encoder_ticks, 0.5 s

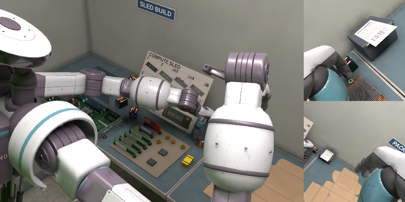R joints 2 81 62 119 90 -103 21, 429 -545 531, 0 0 -100, 100 0 0, 119, tips 21 -14 152, 30 130 154, 6 130 155. L joints 81 4 -80 73 33 -70 59, 789 -233 51, 0 1 -100, -97 23 0, 60, tips 21 -3 153, 21 -113 154, 8 -54 93. Torso joints 529. Base. Camera -291 -811 1133, 61 52 -60, 66 -75 2
2074,2966,2752,3402,3074,878,2289,119,21,-14,152,30,130,154,6,130,155,2972,2088,1143,2873,2426,1255,2715,60,21,-3,153,21,-113,154,8,-54,93,529,0,0,2048

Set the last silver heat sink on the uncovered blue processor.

2074,2967,2752,3403,3074,878,2290,119,21,-14,152,30,130,154,6,130,155,2961,2070,1140,2835,2415,1279,2709,60,21,-3,153,21,-113,155,8,-55,92,529,0,0,2048
